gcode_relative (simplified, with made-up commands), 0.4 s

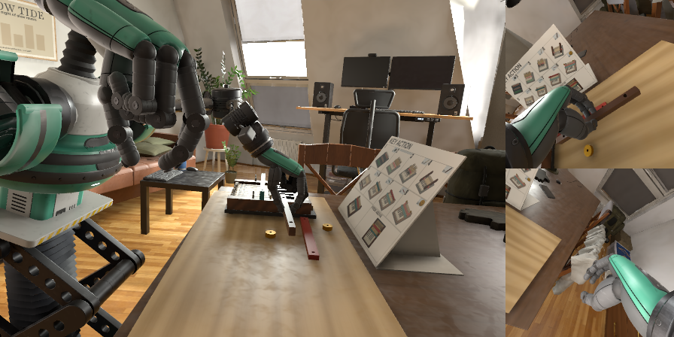R 419 -383 303, 1 0 -100, 100 -1 1, 22, tips 15 28 124, 24 65 125, 6 65 125, -10 40 66, -22 39 59. L 537 59 124, 6 -1 -100, -99 -11 -5, 8, tips 15 -36 123, 23 -59 125, 6 -58 125, -10 -41 58, -21 -40 53. Base. Camera 545 -659 352, -12 97 -20, 99 14 5

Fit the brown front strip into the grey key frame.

T1 G91 G1 X0.0 Y-0.3 Z-0.1
T2 G91 G1 X19.6 Y110.7 Z1.1 A0.2 B0.4 C-0.5 S0.0
T2 M100 (ring) -0.8 -2.4 -1.9
T2 M100 (little) -0.4 -0.9 -1.8
